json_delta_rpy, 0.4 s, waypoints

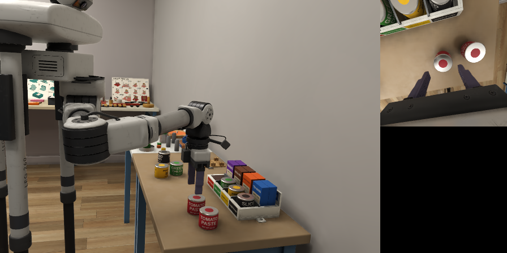R 608 -52 90, 0 0 -100, 32 -95 0, 68. Base. Camera 621 -958 452, -4 98 -20, 100 6 6

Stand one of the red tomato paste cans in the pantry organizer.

{"arm": {"position": {"x": 7.7, "y": 2.4, "z": -11.5}, "rotation": {"roll": -0.1, "pitch": 0.1, "yaw": 0.0}}, "base": {"forward": -0.1, "left": 0.1, "turn_left": 0.0}}
